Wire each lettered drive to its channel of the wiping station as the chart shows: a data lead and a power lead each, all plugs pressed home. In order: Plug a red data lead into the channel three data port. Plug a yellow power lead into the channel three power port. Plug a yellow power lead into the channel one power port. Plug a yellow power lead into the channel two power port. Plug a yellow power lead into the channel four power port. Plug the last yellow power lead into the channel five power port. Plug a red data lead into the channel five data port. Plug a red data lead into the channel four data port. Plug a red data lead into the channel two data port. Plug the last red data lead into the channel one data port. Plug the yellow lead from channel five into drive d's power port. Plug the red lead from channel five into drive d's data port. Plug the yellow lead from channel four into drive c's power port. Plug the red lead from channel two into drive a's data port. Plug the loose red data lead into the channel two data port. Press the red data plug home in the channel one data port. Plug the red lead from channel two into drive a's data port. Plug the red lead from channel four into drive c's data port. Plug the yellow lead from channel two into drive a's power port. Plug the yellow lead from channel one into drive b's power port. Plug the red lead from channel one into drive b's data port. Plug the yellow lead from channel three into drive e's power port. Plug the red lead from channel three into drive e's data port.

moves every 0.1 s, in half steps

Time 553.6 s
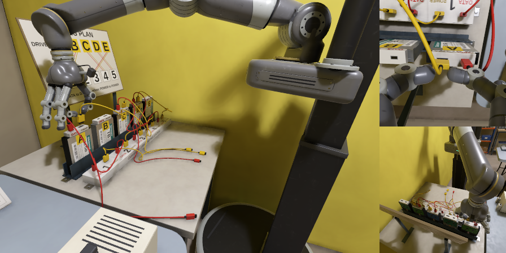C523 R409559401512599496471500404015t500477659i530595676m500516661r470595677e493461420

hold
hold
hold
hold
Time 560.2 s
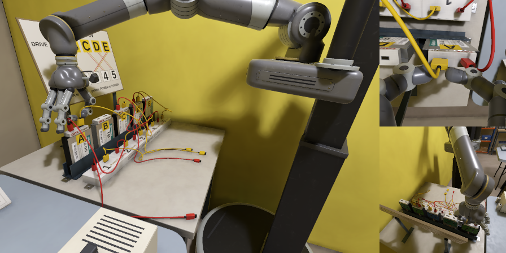C523 R407563401508599491473493404015t500475659i530595676m500513660r470595677e493462424

R504528477
R505534479
R505536479
R506536476
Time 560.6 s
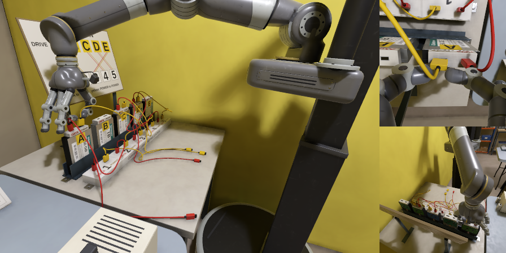C523 R407564401507599490473493404015t500474659i530595676m500513659r470595677e493462424

R506534476
hold
hold
hold
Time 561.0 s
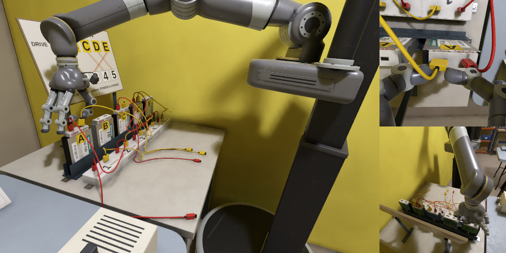C523 R407564401507599491473493404016t500473659i530595676m500512658r470595677e493462424

hold
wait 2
R507530478t500525488i500499501m500475485r500499500
R505528481t500522490m500479489
R505522485t500520491m500482491
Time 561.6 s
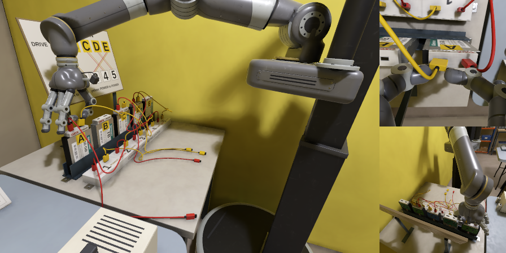C523 R407564401508599490473493404016t500473659i530594676m500512658r470594677e493462424

R505516492t500518492m500484492
R506510498t500517493m500485493
R506502504m500486494
R503496507t500516493m500487494
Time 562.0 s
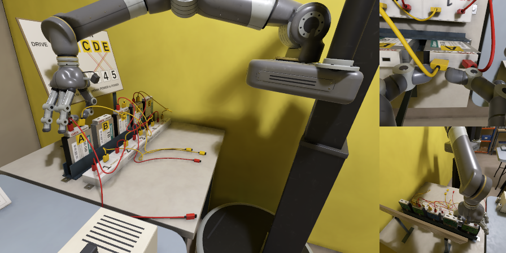C523 R408563401508599490473492404015t500475661i530594677m500513659r470594677e493461425

R501490508t500514493
R501486504m500487494e502494512
R500484500i500501500
R499490498
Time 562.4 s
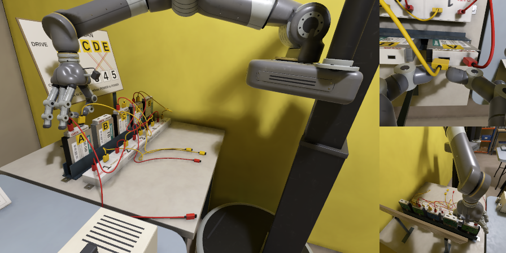C523 R408561402508599489473492404015t500476660i530595677m500514661r470594677e494460427

R499492496
R500498496t500512493
Rr500501500
R502500499
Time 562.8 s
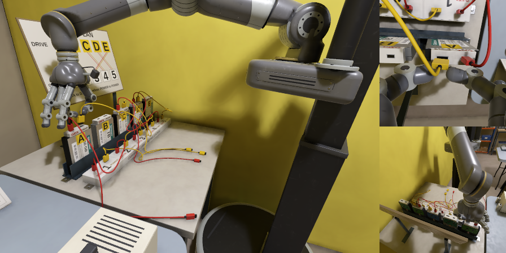C523 R408560402508599489473492404015t500476660i530595677m500515661r470595676e494459427

hold
hold
R502502499500500504500t500511494m500487493
R506504498500502506500
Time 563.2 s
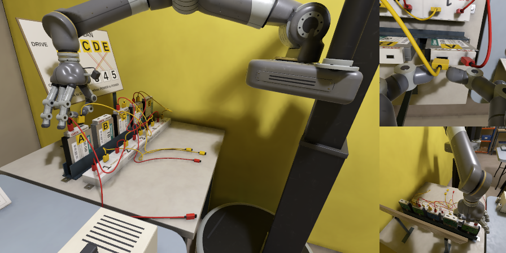C523 R408560402506599489473491404015t500476660i530595677m500515661r470595677e494458428

R506504498501502504500
R500506500501500502500t500510494m500488493
hold
hold
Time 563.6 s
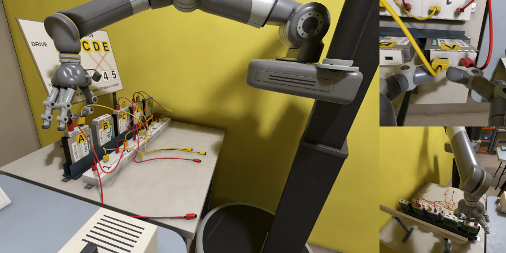C523 R408561401505599490473491404015t500476660i530595677m500515661r470595677e495456429

hold
hold
R500504500
R500506500
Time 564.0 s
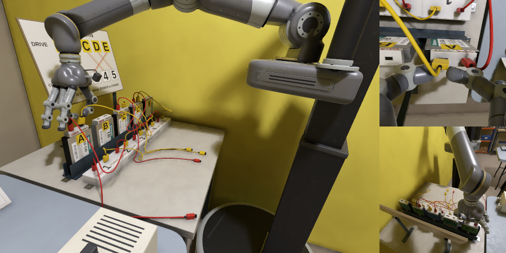C523 R408562402505599490473491404015t500476660i530595677m500515661r470595677e495456429

R500506500
R498504501
R498506501
R498506501
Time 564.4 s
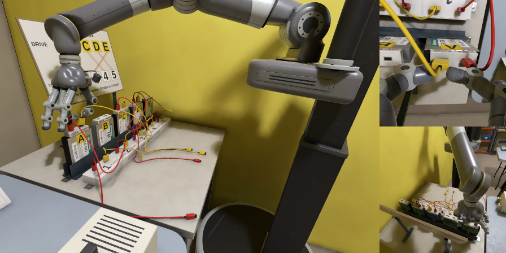C523 R408562402505599490473491404015t500476660i530595677m500515661r470595677e494457428

R500508500
R499510498
hold
R501510497
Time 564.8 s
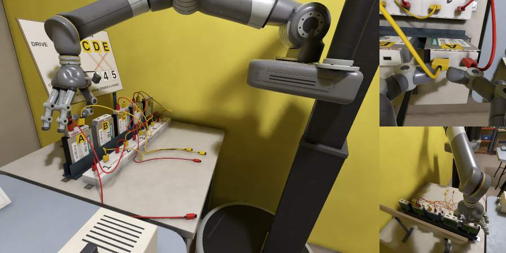C523 R408563402505599490473491404015t500476660i530595677m500515660r470595677e494458428

hold
hold
hold
hold
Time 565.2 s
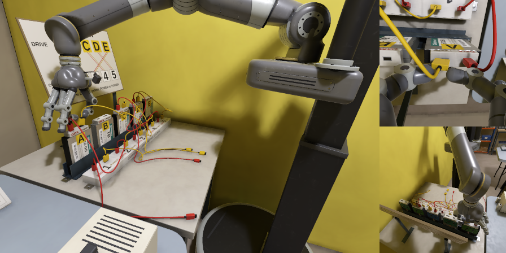C523 R408563402505599490473491404015t500476660i530595677m500515660r470595677e494458428

R500506496
hold
hold
hold
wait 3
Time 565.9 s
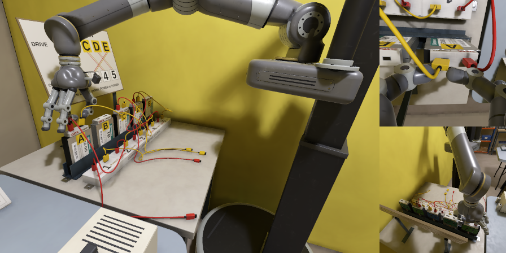C523 R408563402505599490473491404015t500476660i530595677m500515660r470595677e494458428

R502504499
R501500502
R498502501501500491500
R494504502502500484500
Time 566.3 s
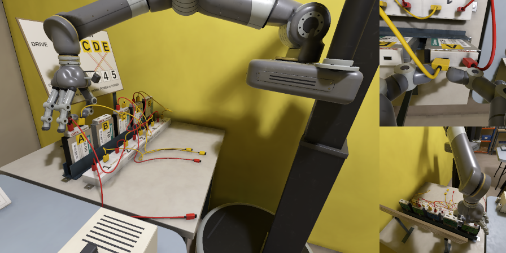C523 R408563402507599490473492404015t500476660i530595677m500515660r470595677e494461426

R492508501504498483500
R494508500506498487500
R500504496505500490500
R504502494e503582458
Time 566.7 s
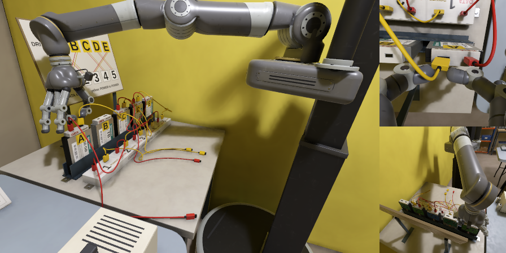C523 R406563402517598492473497404015t500476660i530595677m500515660r470595677e492481415

R507502495503500497500e506554472
R507504497e502530482
R505502496504498499500e503508490
R504504494504500499500e499492496
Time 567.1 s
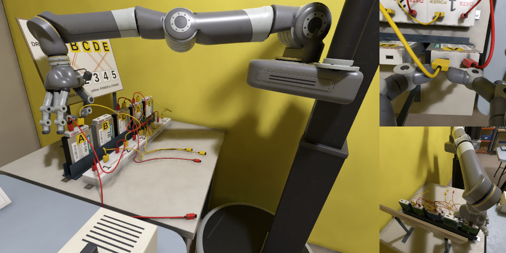C523 R407563401519598495473500404016t500476660i530595677m500515660r470595677e493488411

R504504494504500499500e500486500
Re500490500
hold
hold
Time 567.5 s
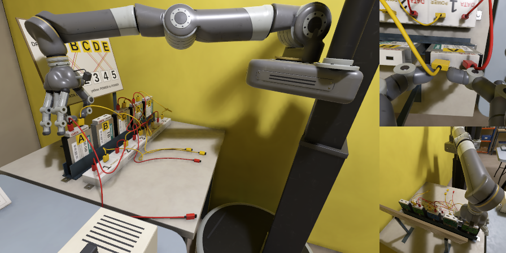C523 R407563401519598496473502404016t500476660i530595677m500515660r470595677e492485411

R499502503499500503500e494456524
R501502504498500505500t500510495m500489495
R507498502494500507500
R506496500495500508500t500509495m500490496
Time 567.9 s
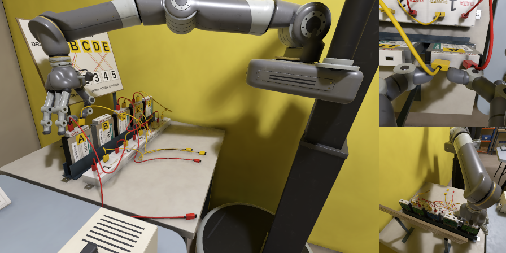C523 R408563401516599494473499404016t500476660i530595677m500515660r470595677e492472418

R506496500495500508500
R504496500494500507500
R503498501m500490495
R503502501497500503500
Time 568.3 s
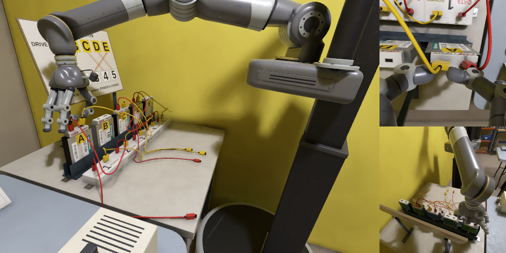C523 R409563401511599491473495404016t500476660i530595677m500515661r470595677e493464425

R503502501
R501504504498500501500
R501504504498500501500
R501504502
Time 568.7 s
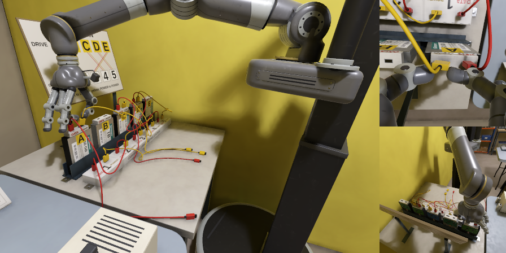C523 R409563401510599490473493404016t500476660i530595677m500515661r470595677e493462427

hold
hold
R498504501
R496504501504500499500
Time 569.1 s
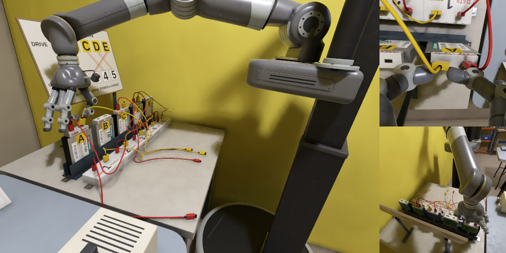C523 R409563401510599489473492404016t500476660i530595677m500515661r470595677e493462427

R494504502
R494504502504500499500
R497504503504500499500
R497506503504500500500
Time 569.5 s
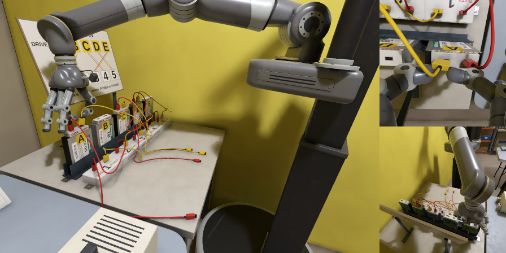C523 R408563402511599492473495404016t500476660i530595677m500515660r470595677e493465424

R499506503
R501506502
R501506502
R501508502
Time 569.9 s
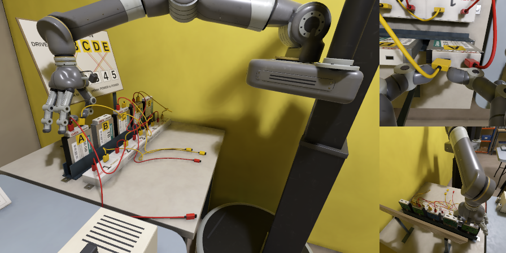C523 R408564402511599493473496404016t500476660i530595677m500515660r470595677e493465424

hold
hold
hold
hold
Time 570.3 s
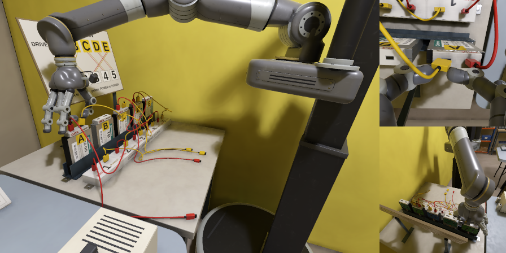C523 R408564402511599493473496404016t500476660i530595677m500515660r470595677e493465424

hold
R499504498t500508496m500491497
Rm500492497
R500502496
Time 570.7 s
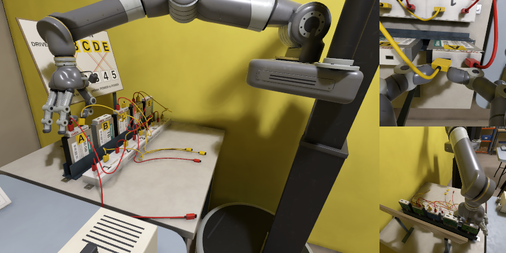C523 R407564402511599493473496404016t500476660i530595677m500515660r470595677e493465423

R500502494i500501499r500501499
R499502492497500499500
R499500492i500502499r500502499
R500500494498500501500t500507496i500502499r500503499
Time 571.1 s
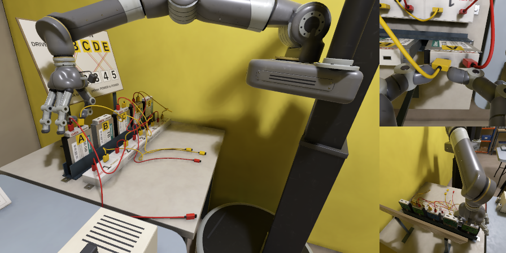C523 R407564401511599492473496404016t500476660i530596676m500516661r470596676e493466423

R500500494i500502499
R500500494t500507497i500502499r500502499
R500500494
hold
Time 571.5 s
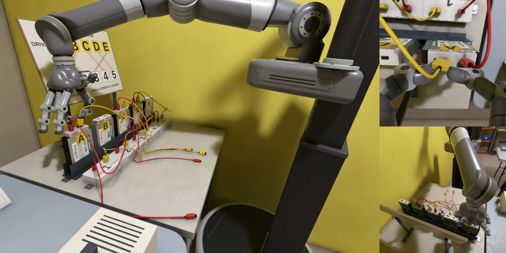C523 R407563400511599492473495404016t500476660i530598675m500516661r470599675e493465423

hold
hold
R500500494m500491496
R499500492i500499500r500498501
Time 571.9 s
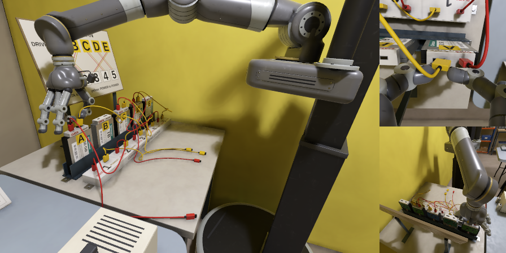C523 R407563400511599492473495404016t500476660i530598675m500516661r470599674e493465422

R498500488498500501500i500498501r500497501
R497500486i500498501
R497500486
R498502490498500501500i500498501r500499501
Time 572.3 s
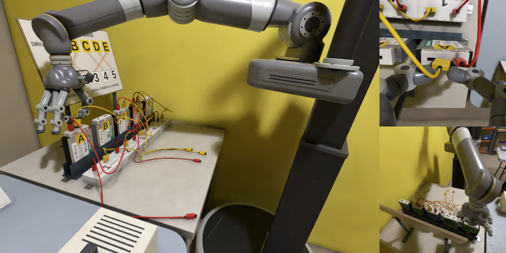C523 R406563398510599491473495404016t500477659i530596676m500516661r470596676e492466421

R498502490
R497504493497500499500
R497506493
R498504494498500501500m500490494r500499500
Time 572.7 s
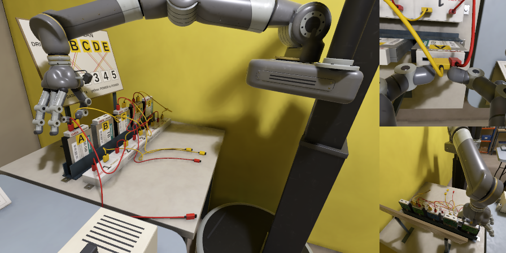C523 R406563396511599490473493404016t500477659i530595676m500516662r470595676e492468420

R500504496
R499504498t500507497m500491495
R499504498
hold
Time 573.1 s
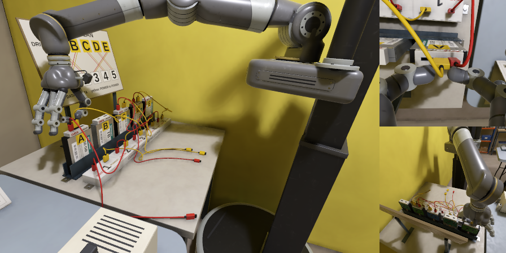C523 R406563396510599490473493404016t500477659i530595676m500516662r470594676e492467420

hold
R500502500m500490495
R501500502
R502498506
R502496512
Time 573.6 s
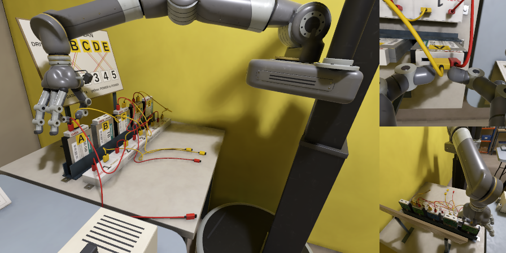C523 R406563396510599490473493404016t500477659i530595676m500516662r470594676e492467421

R503496518
R503496518
R503500514
R504500511
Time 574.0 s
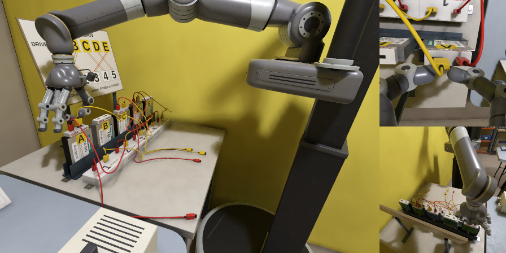C523 R407562400510599490473493404016t500477659i530595676m500516662r470594676e493465423

R503500507
R501498504
hold
hold
hold
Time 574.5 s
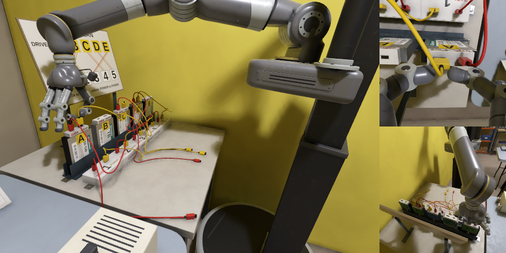C523 R407562400510599490473493404016t500477659i530595676m500516662r470594676e493464424

R501500504t500508496m500489494
R500500506
R500502504
hold
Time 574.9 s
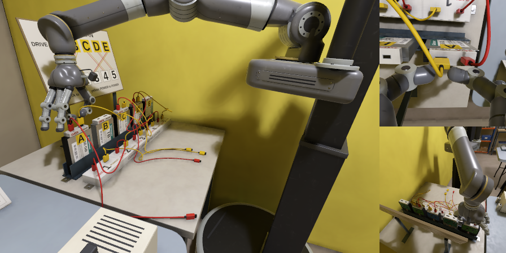C523 R407562401510599490473493404016t500478659i530595676m500516662r470594676e493464425

R500504500
R500504500
R502506499
R502508499
